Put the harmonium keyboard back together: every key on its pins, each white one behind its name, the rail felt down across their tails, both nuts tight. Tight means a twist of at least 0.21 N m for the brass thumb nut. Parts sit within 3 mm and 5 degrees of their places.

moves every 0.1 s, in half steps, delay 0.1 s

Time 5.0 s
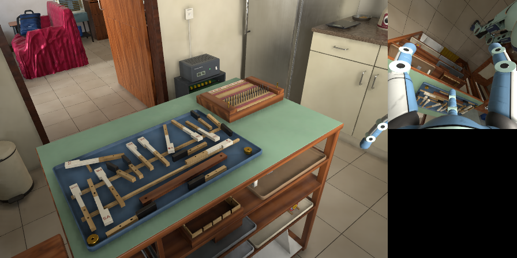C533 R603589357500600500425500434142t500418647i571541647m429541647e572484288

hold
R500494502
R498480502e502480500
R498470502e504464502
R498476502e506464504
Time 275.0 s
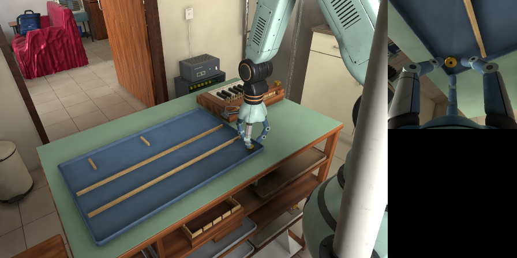C533 R540638437500600500537500593040t500472646i524514647m476514647e557495409

R500526498
R500520500
R500514500
hold
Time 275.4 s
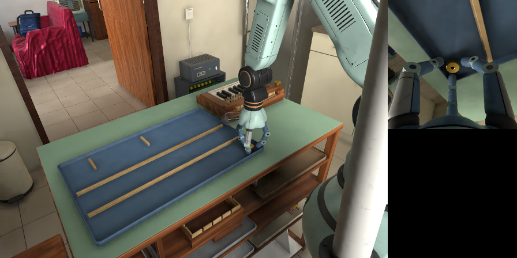C533 R540643437500600500537500593040t500472646i524514647m476514647e555498412

hold
hold
Rt500504500i496497500m505497500
hold
Rt500504500i496497500m505497500
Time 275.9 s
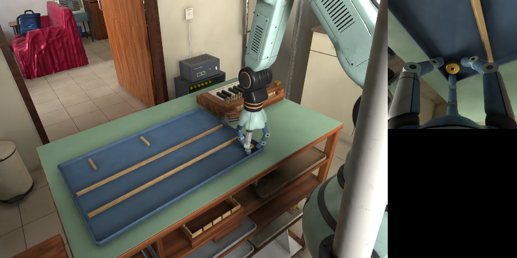C533 R540644437500600500537500593038t500473646i523514647m476514647e555499412

Rt500504500i495497500m505497499
Rt500504500m505497500
Rt500504500i495497500m505497500
Rt500504500i499500500m500499500
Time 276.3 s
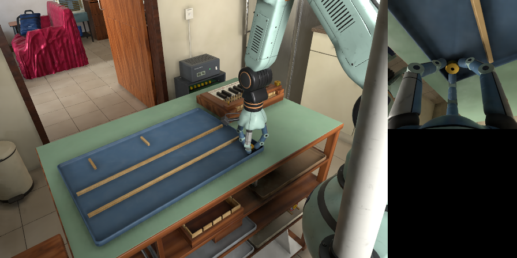C533 R540644437500600500537500593026t500478646i518511647m482510647e555499412

Rt500505498i492495496m508495496
Rt500511494i484491490m516491490
Rt500516491i477487486m523487486
R500492500i478488487m521488487
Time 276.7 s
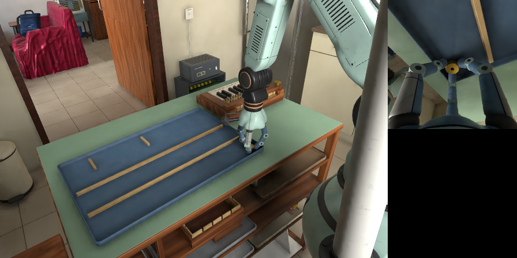C533 R540644437500600500537500593023t500480646i517509646m484509646e555499412

R500474500i479489488
R498454502500488500500t500515493
R497434508500464500500
R497428518500440500500
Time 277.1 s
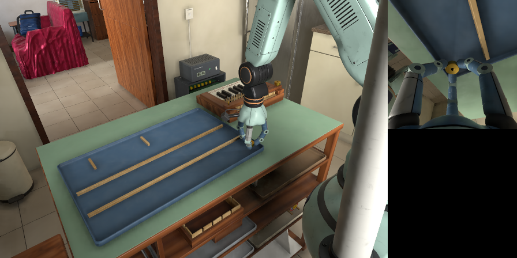C533 R540638437500600500534500594021t500481645i517509646m485509646e557495409

R494436526500424500500
R492448534498414500500
R489460541498410500500
R489472545500410500500
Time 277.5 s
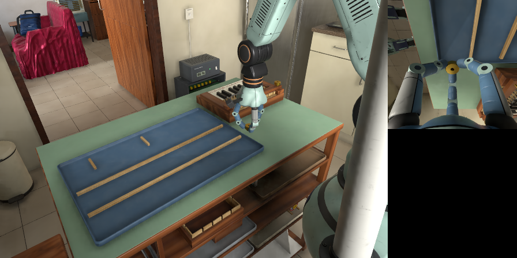C533 R539624442500600500481500598021t500481645i517509646m485509646e563488402

R489480545500410500500
R489486545500408500500
R489492545502408500500
R489496545502410500500
